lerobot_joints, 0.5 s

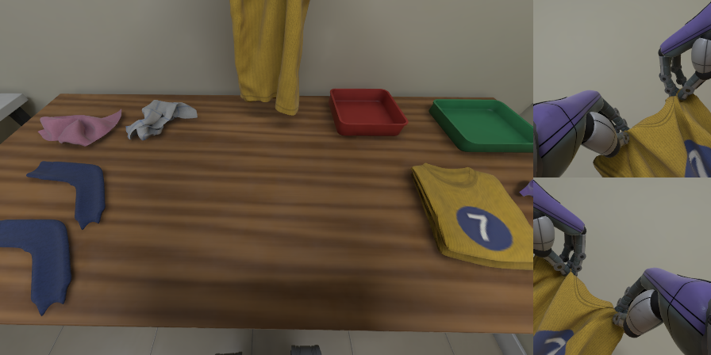R joints 154 27 -89 67 74 -46 35, 720 -66 532, 61 20 -77, 73 24 64, 0, tips 19 44 122, 22 58 127, 9 55 126, -13 48 122. L joints 152 26 -84 67 70 -49 34, 720 68 531, 61 -19 -77, -73 23 -64, 0, tips 19 -50 120, 23 -62 127, 5 -55 126, -13 -49 122. Torso joints 343. Base. Head 0 52. Camera 187 1 436, 62 0 -79, 0 -100 0
{"right_j1.pos": 154.4, "right_j2.pos": 26.7, "right_j3.pos": -88.9, "right_j4.pos": 66.6, "right_j5.pos": 73.7, "right_j6.pos": -46.2, "right_j7.pos": 34.7, "right_grip.pos": 0, "right_thumb_x.pos": 19.3, "right_thumb_y.pos": 43.9, "right_thumb_z.pos": 122.0, "right_index_x.pos": 22.2, "right_index_y.pos": 58.2, "right_index_z.pos": 126.8, "right_middle_x.pos": 8.8, "right_middle_y.pos": 54.6, "right_middle_z.pos": 126.1, "right_ring_x.pos": -13.0, "right_ring_y.pos": 47.9, "right_ring_z.pos": 122.1, "left_j1.pos": 151.6, "left_j2.pos": 26.4, "left_j3.pos": -83.6, "left_j4.pos": 66.5, "left_j5.pos": 70.3, "left_j6.pos": -49.1, "left_j7.pos": 34.0, "left_grip.pos": 0, "left_thumb_x.pos": 18.8, "left_thumb_y.pos": -50.2, "left_thumb_z.pos": 120.0, "left_index_x.pos": 23.3, "left_index_y.pos": -62.0, "left_index_z.pos": 127.3, "left_middle_x.pos": 5.4, "left_middle_y.pos": -54.6, "left_middle_z.pos": 125.8, "left_ring_x.pos": -12.7, "left_ring_y.pos": -49.2, "left_ring_z.pos": 122.1, "t1.pos": 343.4, "forward.pos": 0.0, "left.pos": 0.0, "turn_left.pos": 0.0, "pan.pos": 0.0, "tilt.pos": 51.7}

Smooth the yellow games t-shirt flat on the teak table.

{"right_j1.pos": 154.4, "right_j2.pos": 26.4, "right_j3.pos": -88.9, "right_j4.pos": 66.3, "right_j5.pos": 73.7, "right_j6.pos": -46.1, "right_j7.pos": 34.7, "right_grip.pos": 0, "right_thumb_x.pos": 21.8, "right_thumb_y.pos": 78.7, "right_thumb_z.pos": 99.5, "right_index_x.pos": 18.9, "right_index_y.pos": 27.7, "right_index_z.pos": 111.5, "right_middle_x.pos": 5.4, "right_middle_y.pos": 40.0, "right_middle_z.pos": 118.1, "right_ring_x.pos": -13.0, "right_ring_y.pos": 47.8, "right_ring_z.pos": 122.1, "left_j1.pos": 151.5, "left_j2.pos": 26.5, "left_j3.pos": -83.5, "left_j4.pos": 66.4, "left_j5.pos": 70.4, "left_j6.pos": -48.9, "left_j7.pos": 33.7, "left_grip.pos": 0, "left_thumb_x.pos": 21.0, "left_thumb_y.pos": -79.9, "left_thumb_z.pos": 100.0, "left_index_x.pos": 19.2, "left_index_y.pos": -29.5, "left_index_z.pos": 111.7, "left_middle_x.pos": 5.0, "left_middle_y.pos": -40.6, "left_middle_z.pos": 118.4, "left_ring_x.pos": -12.7, "left_ring_y.pos": -49.6, "left_ring_z.pos": 122.1, "t1.pos": 343.4, "forward.pos": 6.7, "left.pos": 6.7, "turn_left.pos": -0.9, "pan.pos": -0.1, "tilt.pos": 51.7}
